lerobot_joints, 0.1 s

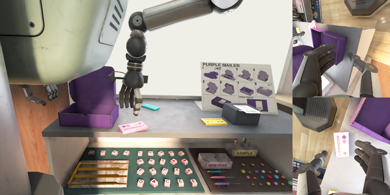R joints 96 37 -108 119 -71 -1 145, 425 -135 815, -4 8 -100, 90 43 0, 73, tips 0 -46 145, 23 44 147, 0 44 147, -23 44 147. L joints 88 68 -105 111 -48 20 46, 465 210 832, 1 -60 -80, -1 80 -60, 31, tips 0 25 145, 23 -23 146, 0 -23 146, -23 -23 146. Torso joints 669. Base. Camera -163 -166 1029, 96 -4 -28, -4 -100 4
{"right_j1.pos": 95.5, "right_j2.pos": 37.2, "right_j3.pos": -108.5, "right_j4.pos": 119.1, "right_j5.pos": -70.7, "right_j6.pos": -0.6, "right_j7.pos": 144.8, "right_grip.pos": 58, "right_thumb_x.pos": 0.0, "right_thumb_y.pos": -46.5, "right_thumb_z.pos": 144.7, "right_index_x.pos": 23.0, "right_index_y.pos": 43.9, "right_index_z.pos": 147.1, "right_middle_x.pos": 0.0, "right_middle_y.pos": 44.1, "right_middle_z.pos": 146.9, "right_ring_x.pos": -23.0, "right_ring_y.pos": 43.7, "right_ring_z.pos": 147.1, "left_j1.pos": 87.6, "left_j2.pos": 67.9, "left_j3.pos": -105.1, "left_j4.pos": 111.4, "left_j5.pos": -48.1, "left_j6.pos": 19.5, "left_j7.pos": 46.1, "left_grip.pos": 24, "left_thumb_x.pos": 0.0, "left_thumb_y.pos": 25.1, "left_thumb_z.pos": 144.5, "left_index_x.pos": 23.0, "left_index_y.pos": -23.0, "left_index_z.pos": 146.2, "left_middle_x.pos": 0.0, "left_middle_y.pos": -23.4, "left_middle_z.pos": 146.4, "left_ring_x.pos": -23.0, "left_ring_y.pos": -23.0, "left_ring_z.pos": 146.5, "t1.pos": 669.0, "forward.pos": 0.0, "left.pos": 0.0, "turn_left.pos": 0.0}

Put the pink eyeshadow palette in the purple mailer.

{"right_j1.pos": 93.8, "right_j2.pos": 34.6, "right_j3.pos": -111.7, "right_j4.pos": 117.4, "right_j5.pos": -69.8, "right_j6.pos": -5.6, "right_j7.pos": 145.3, "right_grip.pos": 58, "right_thumb_x.pos": 0.0, "right_thumb_y.pos": -46.5, "right_thumb_z.pos": 144.6, "right_index_x.pos": 23.0, "right_index_y.pos": 44.0, "right_index_z.pos": 147.1, "right_middle_x.pos": 0.0, "right_middle_y.pos": 44.2, "right_middle_z.pos": 146.9, "right_ring_x.pos": -23.0, "right_ring_y.pos": 43.8, "right_ring_z.pos": 147.1, "left_j1.pos": 87.4, "left_j2.pos": 67.9, "left_j3.pos": -105.2, "left_j4.pos": 111.3, "left_j5.pos": -47.9, "left_j6.pos": 19.5, "left_j7.pos": 46.0, "left_grip.pos": 25, "left_thumb_x.pos": 0.0, "left_thumb_y.pos": 25.0, "left_thumb_z.pos": 144.6, "left_index_x.pos": 23.0, "left_index_y.pos": -23.2, "left_index_z.pos": 146.2, "left_middle_x.pos": 0.0, "left_middle_y.pos": -23.3, "left_middle_z.pos": 146.5, "left_ring_x.pos": -23.0, "left_ring_y.pos": -23.4, "left_ring_z.pos": 146.5, "t1.pos": 670.5, "forward.pos": 0.0, "left.pos": -0.1, "turn_left.pos": 0.0}
